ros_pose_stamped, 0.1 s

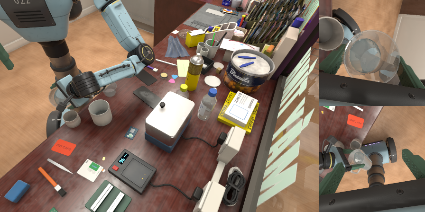R 394 -54 364, 0 0 -100, 0 -100 0, 110. L 298 44 121, -44 -62 -65, -51 -42 75, 90. Camera 851 289 677, -60 18 -78, 23 97 5
right_pose: {position: {x: 0.3944, y: -0.0544, z: 0.3640}, orientation: {x: -1.000, y: 0.000, z: 0.000, w: 0.000}}
right_gripper: {position: 0.1100}
left_pose: {position: {x: 0.2985, y: 0.0436, z: 0.1212}, orientation: {x: 0.837, y: -0.350, z: -0.090, w: 0.411}}
left_gripper: {position: 0.0896}

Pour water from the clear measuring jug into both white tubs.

right_pose: {position: {x: 0.3943, y: -0.0543, z: 0.3641}, orientation: {x: -1.000, y: 0.000, z: 0.000, w: 0.000}}
left_pose: {position: {x: 0.2984, y: 0.0437, z: 0.1219}, orientation: {x: 0.837, y: -0.349, z: -0.091, w: 0.412}}
left_gripper: {position: 0.0798}
